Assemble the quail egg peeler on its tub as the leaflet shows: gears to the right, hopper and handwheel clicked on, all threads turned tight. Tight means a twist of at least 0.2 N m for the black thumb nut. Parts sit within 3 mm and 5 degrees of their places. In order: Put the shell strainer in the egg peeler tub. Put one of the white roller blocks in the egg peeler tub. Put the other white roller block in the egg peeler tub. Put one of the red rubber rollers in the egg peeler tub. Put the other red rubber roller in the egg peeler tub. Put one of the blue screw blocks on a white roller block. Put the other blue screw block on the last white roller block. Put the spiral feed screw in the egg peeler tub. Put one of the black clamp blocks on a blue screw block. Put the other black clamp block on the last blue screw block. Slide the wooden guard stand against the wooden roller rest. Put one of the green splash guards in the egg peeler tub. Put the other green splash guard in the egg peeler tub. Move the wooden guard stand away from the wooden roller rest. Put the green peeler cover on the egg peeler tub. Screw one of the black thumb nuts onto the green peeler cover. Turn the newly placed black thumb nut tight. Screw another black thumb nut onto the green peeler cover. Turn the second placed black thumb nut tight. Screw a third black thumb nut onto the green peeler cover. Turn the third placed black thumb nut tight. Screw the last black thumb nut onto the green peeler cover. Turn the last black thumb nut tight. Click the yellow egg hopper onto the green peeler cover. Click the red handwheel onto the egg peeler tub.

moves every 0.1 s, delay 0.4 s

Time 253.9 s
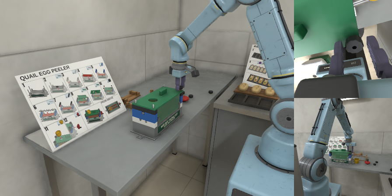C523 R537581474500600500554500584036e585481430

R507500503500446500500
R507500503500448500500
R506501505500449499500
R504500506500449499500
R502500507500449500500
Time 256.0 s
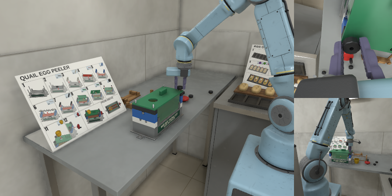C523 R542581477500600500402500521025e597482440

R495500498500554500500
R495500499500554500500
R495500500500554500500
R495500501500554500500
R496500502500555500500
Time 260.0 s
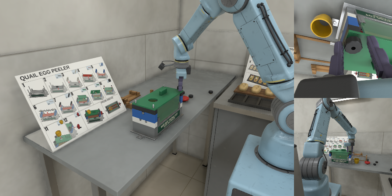C523 R539582482500600500500500400036e571485421

R496500493500443499500
R497500493500443500500
R499500492500443500500
R500500492500444500500
R502500493500444500500
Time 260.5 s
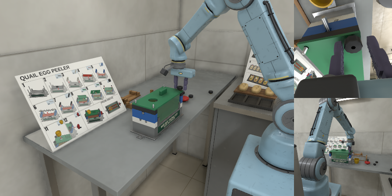C523 R536582480500600500588500452036e576484426

R504500493500443500500
R505500494501445499500
R506500495501445499500
R507500497500445500500
R508500498500446500500
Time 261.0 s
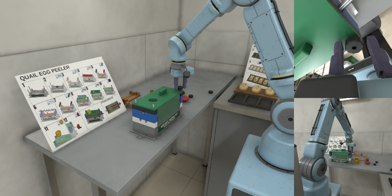C523 R536582476500600500584500555036e583482429

R507500500500445500500
R507500501500445499500
R507500503500446499500
R507500504500448500500
R506500505500449500500
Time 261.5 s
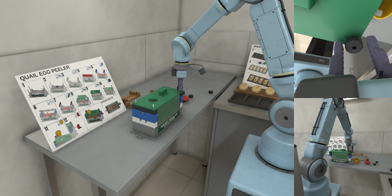C523 R539582474500600500496500600036e589480432

R504500506500448500500
R502500506500448500500e511504515
R499500507500447499500
R497500507500452499464
R497500503500472500500
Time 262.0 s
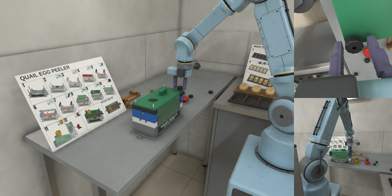C523 R543582476500600500414500550036e595481436

R499500501500490500500
hold
hold
hold
hold
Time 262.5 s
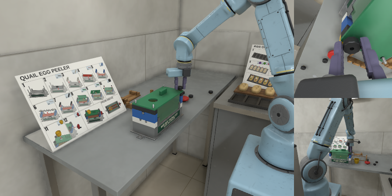C523 R542582478500600500403500478026e599483443

hold
R499500497500523501500
R499500495500546501500
R498500494500554501500
R497500495500554501500
R496500495500555501500
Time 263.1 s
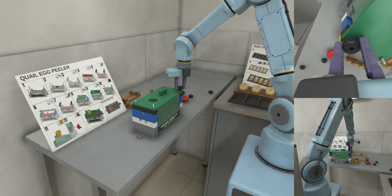C523 R542582478500600500403500477025e599483443

R496500496500554501500
R495500497500554501500
R495500498500555501500
R495500499500554501500
R495500500500554500500
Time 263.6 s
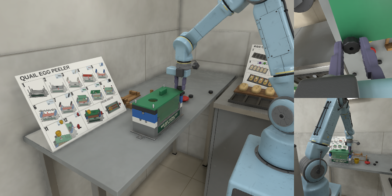C523 R541582476500600500425500566025e594481437

R495500501500555500500
R495500502500554500500
R496500503500555500500
R496500504500556500500
R497500504500557500500
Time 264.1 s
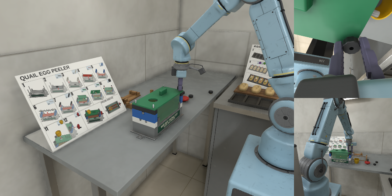C523 R538582475500600500517500598025e589481433

R499500505500557500500
R500500505500557501500
R501500505500558501500
R502500504499558501500
R503500504499556501500
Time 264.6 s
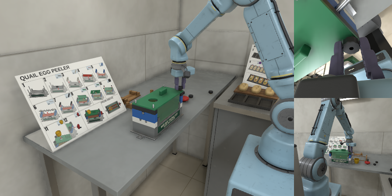C523 R536582477500600500594500534025e582482429

R504500503500557501500
R505500502500557501500
R505500501500557501500
R506500500500557501500
R506500498500557501500
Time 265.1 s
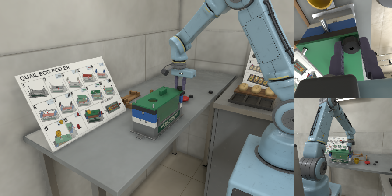C523 R537582480500600500575500434025e576483426

R505500497500557501500
R505500496500557500500
R504500495500557500500
R503500495500546500500
R501500497500523500500
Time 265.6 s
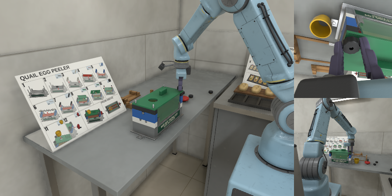C523 R540582481500600500477500403025e570485420

hold
hold
R500500499500500500511
hold
hold
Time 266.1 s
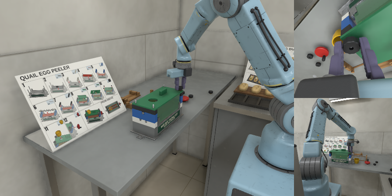C523 R542582479500600500412500453025e564487413

hold
R499500500500496500500
R499500503500478500500
R498500506500456500500
R496500506500444500500
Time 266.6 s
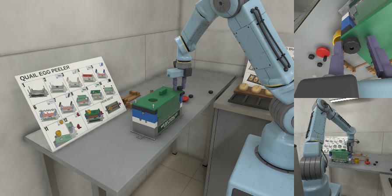C523 R542582479500600500411500454036e563487413

R494500505500441500500
R493500503500443500500
R492500501500443499500
R492500499500443499500
R492500497500443500500
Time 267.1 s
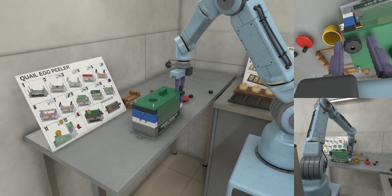C523 R541582481500600500449500414036e568486418

R494500496500444500500
R494500495500443500500
R495500494500443500500
R497500493500443499500
R499500492500444499500
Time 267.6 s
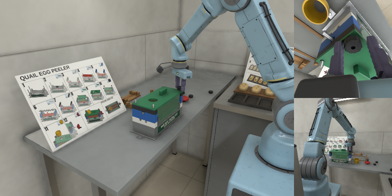C523 R537582481500600500551500414036e574484424

R500500491500444500500
R503500492500443500500
R504499493500443500500
R505500494500444499500
R506500496501445499500
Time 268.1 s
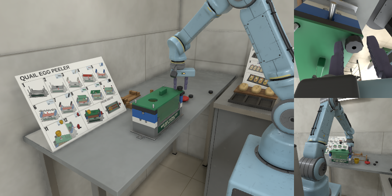C523 R535582478500600500600500504036e580483428

R507500497500445500500
R508500498500446500500
R507500500500447500500
R507500501500446500500
R507500503500447500500
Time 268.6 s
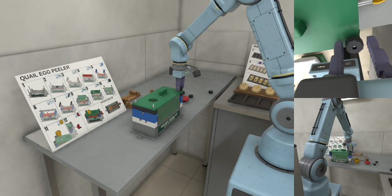C523 R537582474500600500545500589036e586481431

R506500504500448500500
R505500505500447499500e513502512
R504500506500448499500
R503500507500448500500
R499500506500447500500
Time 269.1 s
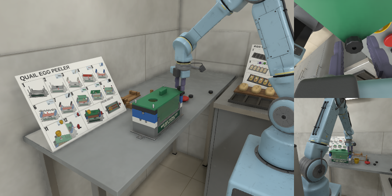C523 R541582474500600500448500586036e593480435

R497501506500451500464
R498501504500471500500
hold
hold
R499500500
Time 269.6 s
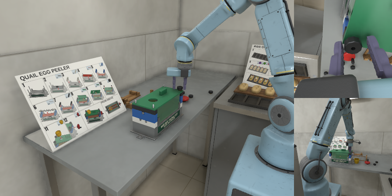C523 R543582477500600500400500503036e598482441

hold
R499500500500500500500
hold
hold
R499500498500523500500
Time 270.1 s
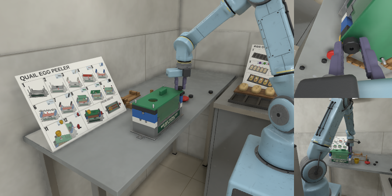C523 R542582478500600500403500478025e599483443

R499500495500546500500
R498500494500554501500
R497500495500554501500
R497500495500554501500
R496500496500555501500
R495500497500554501500
R495500498500555501500
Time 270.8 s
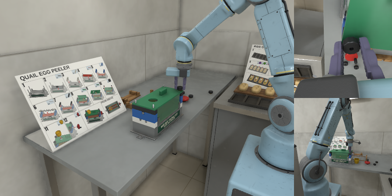C523 R542582477500600500405500531025e597482440

R495500499500554500500
R495500500500554500500
R495500501500555500500
R495500502500555500500
R496500503500555500500
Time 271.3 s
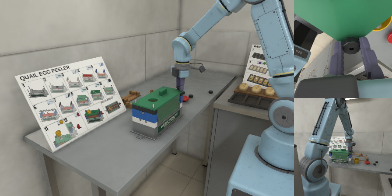C523 R540582475500600500477500597025e591481434

R497500503500555500500
R498500504500557500500
R499500504500557500500
R500500504500550500500
R500500502500535500500
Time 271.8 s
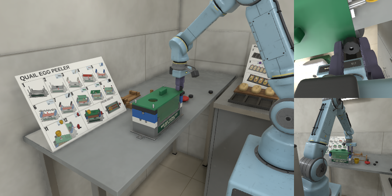C523 R537582476500600500571500570025e585482431

R501500501500524500500
R501500500500520500500
R501500500500519501500
R500500500500519501500
R501500501499526500500
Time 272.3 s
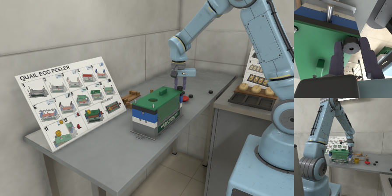C523 R536582479500600500599500486025e579483428

R502500502499541500500
R504500502500552501500
R504500501500556501500
R504500500500549501500
R503500499500535501500
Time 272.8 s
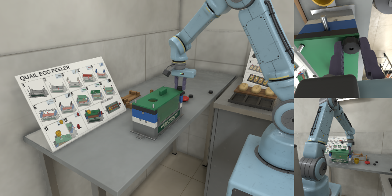C523 R537582480500600500585500447025e577483426

R502500499500523501500
R501500499500519501500
R501500499500518500500
R501500499500518500500
R502500498500526500500
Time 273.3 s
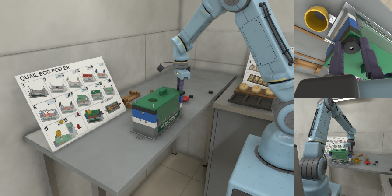C523 R539582481500600500513500401025e572485422

R503500497500541501500
R504500496500552501500
R504500495500556500500
R503500496500547500500
R501500498500524500500
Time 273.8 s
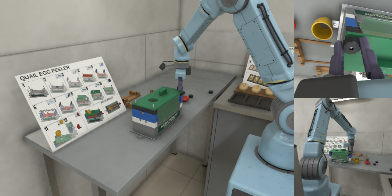C523 R540582481500600500474500404025e570485420

R500500499
hold
hold
R500500500500500500511
hold
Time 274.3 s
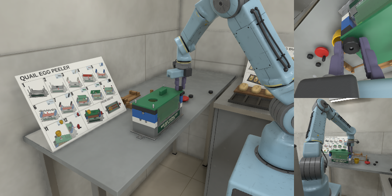C523 R542582479500600500412500453025e563488413

hold
hold
R499500501500489500500
R499500504500466500500
R497500507500449500500
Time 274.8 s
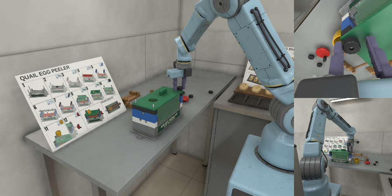C523 R542582479500600500411500453036e563488413

R495500506500444500500
R493500504500442500500
R492499502500443500500
R492500500500444500500
R492500498500443500500
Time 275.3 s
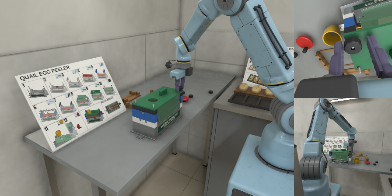C523 R541582481500600500448500414036e567486417

R493500497500443499500
R494500496500443499500
R495500494500443500500
R497500493500443500500
R498500492500444500500
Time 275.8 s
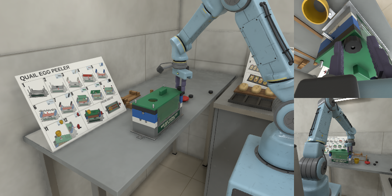C523 R537582481500600500551500414036e573484424

R499500492500444500500
R501500492500443499500
R503500493501443499500
R504500494500444500500
R506500495500445500500
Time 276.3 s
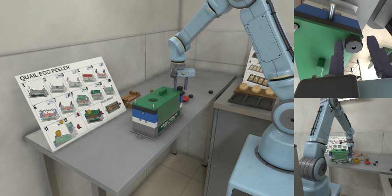C523 R535582477500600500600500504036e579483428

R507500496500446500500
R507500497500446500500
R507499499500446500500
R508500500500445500500e514499509
R508500501500447499500e514499510
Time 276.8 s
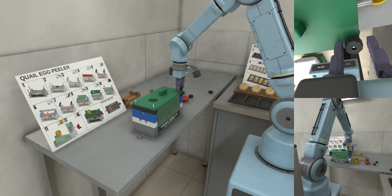C523 R537582474500600500545500589036e586481431

R507500504501447499500
R505500505500448500500
R504500505500448500500
R504500507500446500500
R501500507500445500500
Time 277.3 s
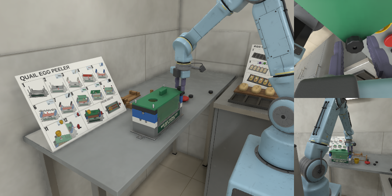C523 R541582474500600500448500585036e593481435

R498501507500447500464
R497501505500463499500
R498500502500484499500
hold
hold
